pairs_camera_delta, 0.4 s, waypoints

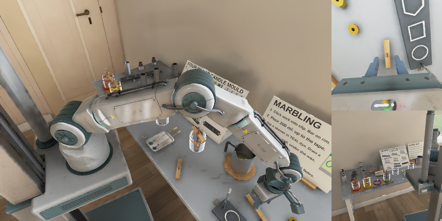R 351 333 695, 2 76 64, -93 25 -26, 41. Base. Camera 784, -2 -76 -65

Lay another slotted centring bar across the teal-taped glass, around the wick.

position x=-3 y=+37 z=+42 rotation rx=+0.0 ry=+0.9 rz=+0.6 | base forward=+0 left=+0 turn_left=+0.0
